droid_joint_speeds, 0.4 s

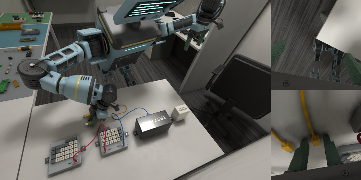R joints 137 68 -118 127 -110 106 156, 398 -430 16, -6 -57 -82, 99 -12 1, 27. L joints 157 45 -83 105 122 -111 67, 429 216 311, 0 0 -100, 0 -100 0, 110. Torso joints 298. Base. Camera 776 -466 628, -53 44 -73, 58 81 8

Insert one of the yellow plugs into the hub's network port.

[-0.01, 0.00, 0.00, -0.01, -0.01, 0.00, 0.00, 1.00, 0.00, 0.00, 0.00, -0.01, 0.00, 0.00, 0.00, 0.00, 0.000, 0.000, 0.000, 0.000]
